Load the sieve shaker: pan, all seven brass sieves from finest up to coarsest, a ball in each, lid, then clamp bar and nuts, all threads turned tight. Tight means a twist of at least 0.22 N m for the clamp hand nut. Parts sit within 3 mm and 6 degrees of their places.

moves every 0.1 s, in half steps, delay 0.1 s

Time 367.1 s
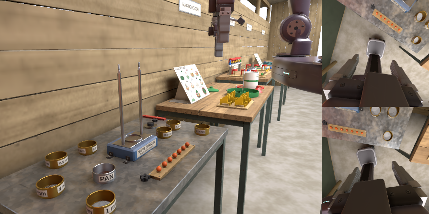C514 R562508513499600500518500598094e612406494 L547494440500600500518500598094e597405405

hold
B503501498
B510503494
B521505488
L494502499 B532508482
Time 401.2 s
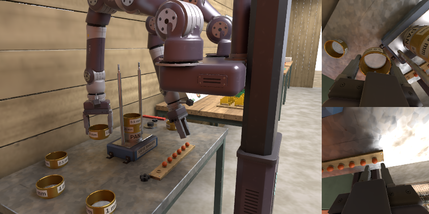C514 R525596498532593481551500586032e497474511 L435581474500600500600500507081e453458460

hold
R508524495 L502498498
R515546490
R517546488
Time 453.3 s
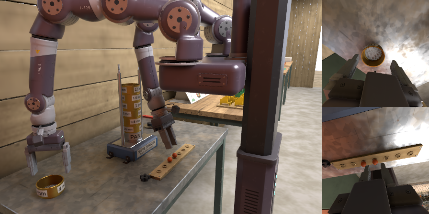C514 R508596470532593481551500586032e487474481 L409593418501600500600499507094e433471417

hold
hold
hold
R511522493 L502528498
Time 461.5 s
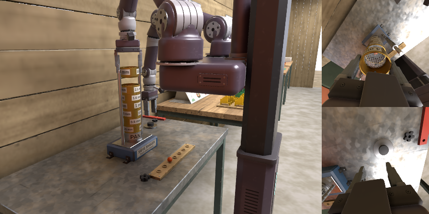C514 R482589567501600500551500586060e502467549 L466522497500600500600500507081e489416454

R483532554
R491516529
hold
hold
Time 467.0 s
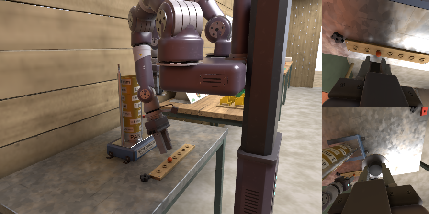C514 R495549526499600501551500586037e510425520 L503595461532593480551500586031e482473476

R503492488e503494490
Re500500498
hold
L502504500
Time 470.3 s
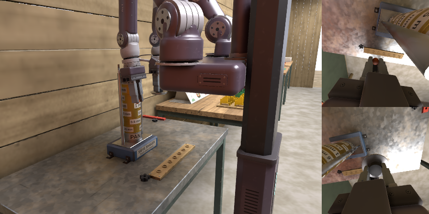C514 R496547523500600500551500586037e511422517 L476545469511599493551500586018e479424458

L513414567507500511500
L513416569507500509500
L505420570507500509500
L479436570505500508500
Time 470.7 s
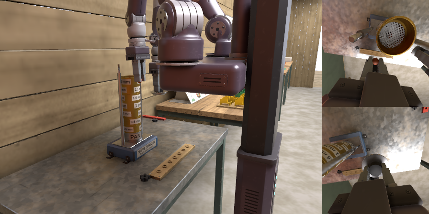C514 R496547523500600500551500586037e511422517 L478527482503600498551500586018e493413450

L453456569
L443480554502500502500
L451494537
L472498517
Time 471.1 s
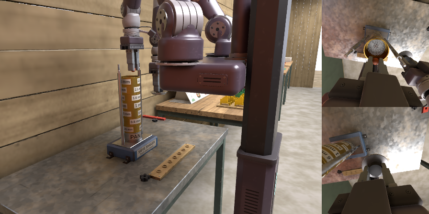C514 R496547524500600500551500586037e511422517 L469520495501600500551500586018e493413451

hold
hold
hold
L502530498
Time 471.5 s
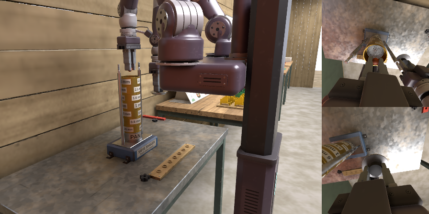C514 R496547523500600500551500586037e511422517 L467519496500600500551500586018e491414452

L500556496
L500564496
L500552498
L502532498
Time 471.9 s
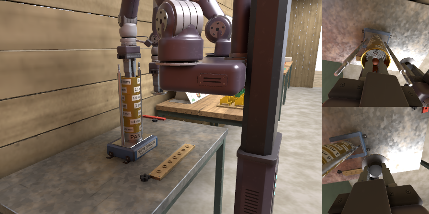C514 R496547524500600500551500586037e511422517 L467530496500600500551500586018e488418457

L502514500500500500510
L502506498500500500500
hold
hold
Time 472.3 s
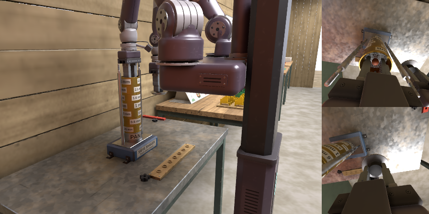C514 R496547523500600500551500586037e511422517 L467533496500600500551500586028e487421460

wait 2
L502492500
L502466500
L508442495
L532444479
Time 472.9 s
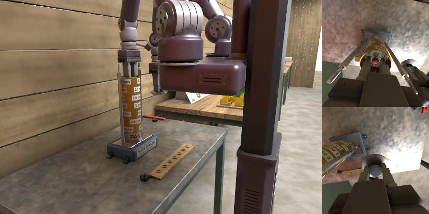C514 R496547524500600500551500586037e511422517 L467531496500600500551500586028e488419458

R503494494 L556462458
R508476475 L542482433
R513456452e541466452 L508494417e509486471
R513444430e558460434 L469500413e487482455
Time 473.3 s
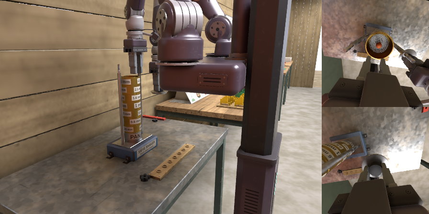C514 R496545522499600500551500586037e512421515 L474522488500600500551500586028e494412448

R506440417e561458429 L443500415
R491438414500500498500e556462434 L432500420
R473438416e547470445 L430500423
R460438422 L428500423
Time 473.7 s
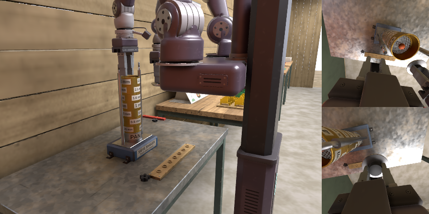C514 R497533506499600501551499586037e524412501 L465522471500600501551499586028e491409439

R450440425 L430502425
R437444438 L443502437
R423452457 L459500456
R411466493 L477500476
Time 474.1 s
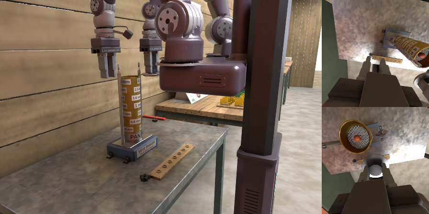C514 R487521491500600501551499586037e530409494 L451522456501600501551499586028e484409433

R408482523
R423494536
R447500531
R474500517
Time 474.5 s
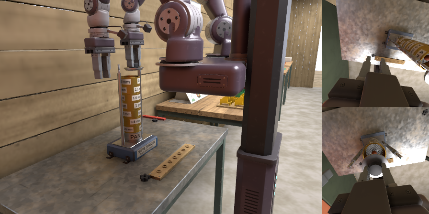C514 R469516493501600500551500586037e521413495 L448522453500600500551500586028e483409432

hold
R500498500
hold
R502502502
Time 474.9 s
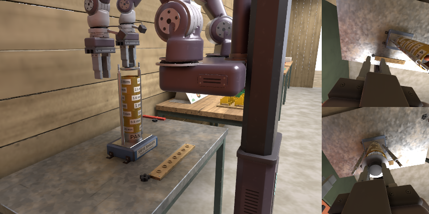C514 R466516495500600500551500586037e518414495 L448522453500600500551500586028e483409432

R502518502
R504534502
R504534500
R504526500
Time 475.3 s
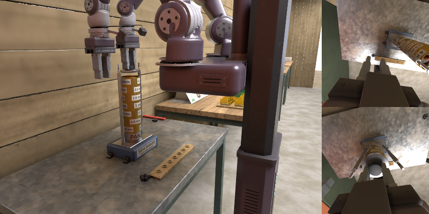C514 R466520495500600500551500586037e516415496 L448522453500600500551500586028e483409432

R502516498
R502512498
R502508498
R502508500
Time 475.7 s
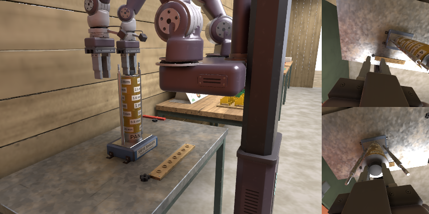C514 R466524495500600500551500586037e514417495 L448522453500600500551500586028e483409432

hold
hold
hold
R502502500502500500512
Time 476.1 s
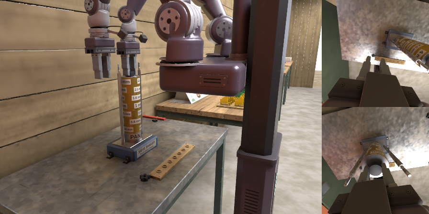C514 R466525495500600500551500586037e514417496 L448522453500600500551500586028e483409432

hold
hold
hold
R510486497
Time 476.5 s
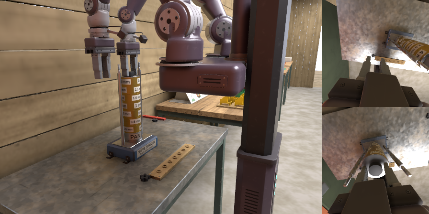C514 R466525495500600500551500586049e513417495 L448522453500600500551500586028e483409432

R521462488
R546460479
R578484472
R590516491
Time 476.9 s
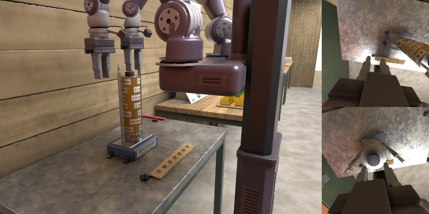C514 R472519492499600501551500586049e520413494 L448522453500600500551500586028e483409432

R583540530
R569554563
R560558576
R552560581500500498500
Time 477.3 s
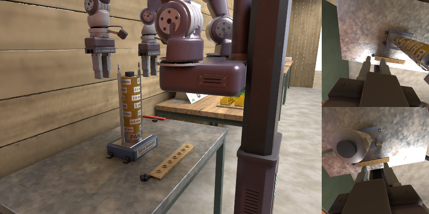C514 R488528499499600500551500586049e525411496 L448522453500600500551500586028e483409432

R545560586
R533562589500500500500
R521562592
R508562596
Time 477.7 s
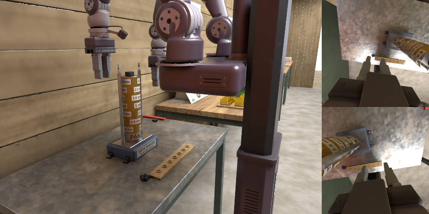C514 R497541517500600499551501586049e519417508 L448522453500600500551500586028e483409432

R494560597
R486560596
R482560596
R480560597
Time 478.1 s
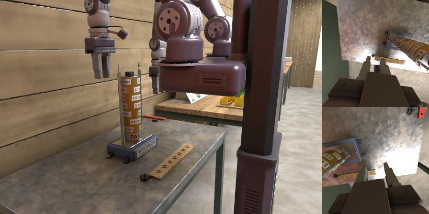C514 R495554537500600499551501586049e512428525 L448522453500600500551500586028e483409432

R478558597
R476558599
R478558599502498502500
R478560597
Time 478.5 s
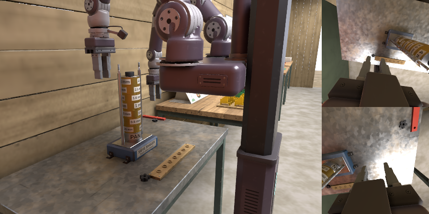C514 R490566557500600499551501586049e509442539 L448522453500600500551500586028e483409432

R478560597
R478560597
R478558597
R478558597
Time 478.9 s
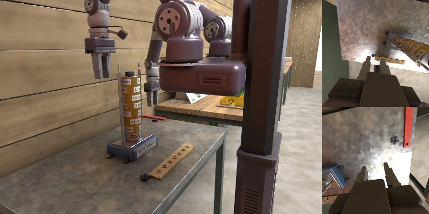C514 R486579577500600499550501586049e509459551 L448522453500600500551500586028e483409432

R478558597
R479552589
R483542570
R490526543
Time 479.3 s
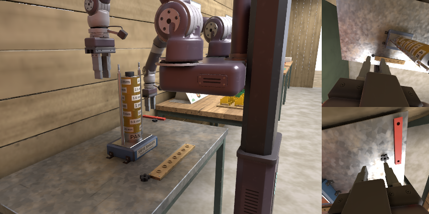C514 R481590596500600499550501586049e510480558 L448522453500600500551500586028e483409432

R496512521
hold
hold
hold
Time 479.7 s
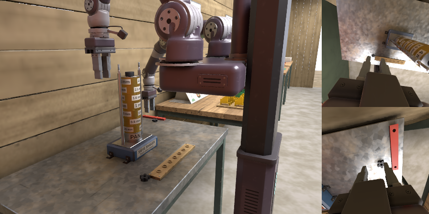C514 R480593600500600500550500586049e511489559 L448522453500600500551500586028e483409432

L500498496
L501498492 B501498500
L501500488 B502496500
L502500484 B504494499
L502500482 B505492499
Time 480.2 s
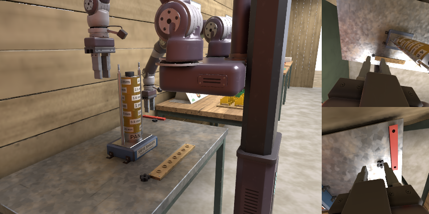C514 R480593601500600500550500586049e511488560 L448522453500600500551500586028e483409432

L502500476 B506490499
L501498472 B507488499
L503498468500498500500 B507487499
L503500468 B508487499
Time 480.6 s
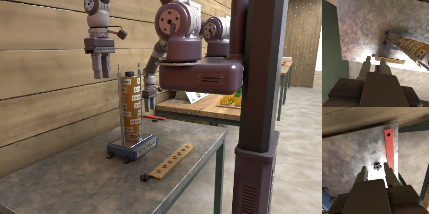C514 R481593606500600500551500586049e512488565 L448522453500600500552500586028e483409434

L501500466 B508487499
L500500464 B508486498
R500498498 L501500466 B508486498
L503498470 B508487499
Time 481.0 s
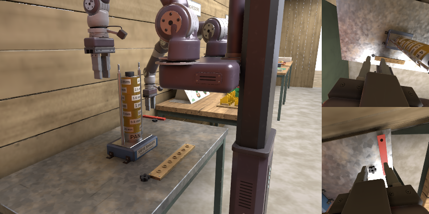C514 R481593612500600500551500586049e512488572 L448522453500600500551500586028e484408438

L503498470 B507488499
L501500472 B506489499
L501500474 B505491499
L502498480 B504493499
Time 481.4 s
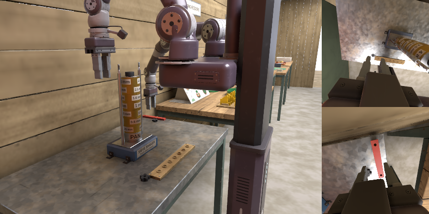C514 R482593619500600500551500586049e512488578 L448522453500600500552500586028e484407441

L501498486 B503495500
L501500490 B502496500
hold
hold
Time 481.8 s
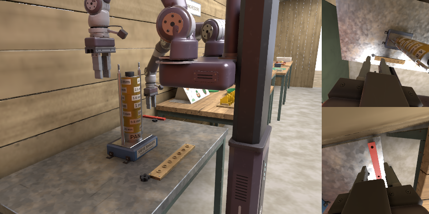C514 R482593622500600500551500586049e513488580 L448522453500600500552500586028e485407443

hold
R502502498 L502504496500498500518
R507524493 L509524493500488500500
R515546488500498500500 L517548490500478500500
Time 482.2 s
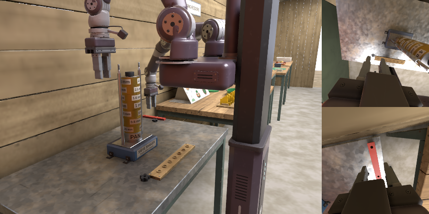C514 R482593622500600500551500586049e513489581 L448523453500600500551500586039e484407443

R517562486 L523566486500470500500
R515564486 L524576483500464500500
R509554491 L524578483500462500500
R504538496 L524578483500464500500
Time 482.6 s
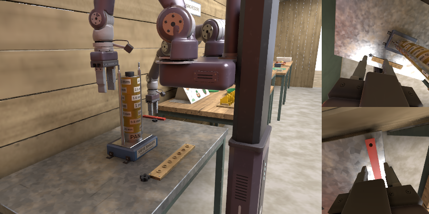C514 R485605619500600500551500586049e514498580 L452536451500600500533500594046e474413445

R502520500 L524576483500464502500
R502508498500500500464 L524576483500462502500
R500502500 L526578483500462502500
L526578483500464500500
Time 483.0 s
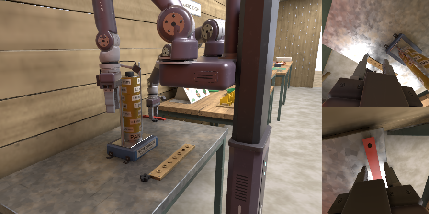C514 R486610619500600500551500586047e515504579 L456553447500600500506500600046e458426447

L524578483500464500500
R502500498 L524576483500464502500
L524576483500464502500
R502496498 L525576485500464500500
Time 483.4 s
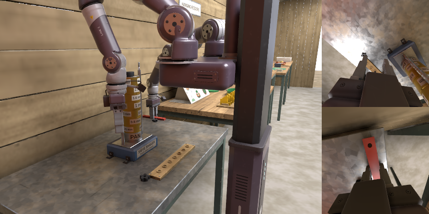C514 R486610619500600500551500586026e515505579 L461570444500600500479500598046e445445447

R502476498 L525578485500464500500
R500450500 L524574483500464500500
R500430500 L521560486500470502500
R502426498500500500500 L515544490500478502500
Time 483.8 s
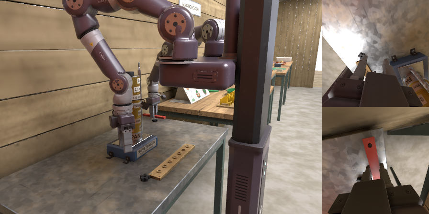C514 R486606619500600500551500586026e514498580 L466586441501600500454500589046e438466444

R502436500e498454502 L510522495e535510490
R502454500e500456500 L504506498500496500500
R502472500e496470504
Re496486504
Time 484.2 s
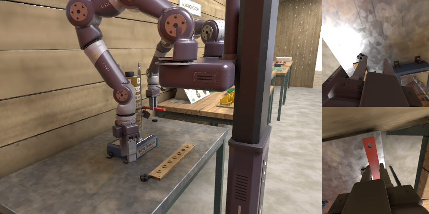C514 R486593619500600500551500586026e514486580 L468593440500600500445500584046e442471442

hold
hold
B499500500
B492504500
